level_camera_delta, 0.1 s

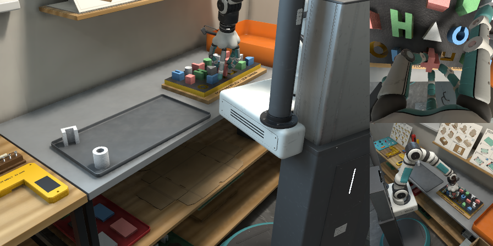R 148 534 1456, -2 98 21, 100 0 9, 33, tips 0 -24 147, 107 -34 135, 14 20 147, -15 20 146, -108 -35 134. Base. Camera 1410, -1 48 88, 100 2 0

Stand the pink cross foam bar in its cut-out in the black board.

R501506497500500500497t500501499i503499497m500498499r501499500l497499498 B500500500
